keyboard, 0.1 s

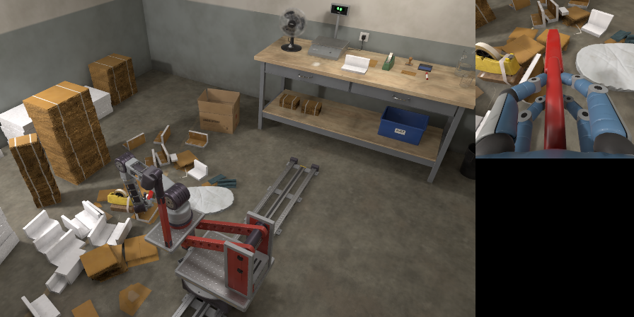R -671 1922 1953, -2 59 81, 100 -1 3, 15, tips 18 -16 146, 18 15 146, -18 4 145, -18 -5 146. Base. Camera 2169, 0 61 79, 100 0 0

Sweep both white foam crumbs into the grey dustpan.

> d7 f2 w7 q4 x15 index 0 -1 -1
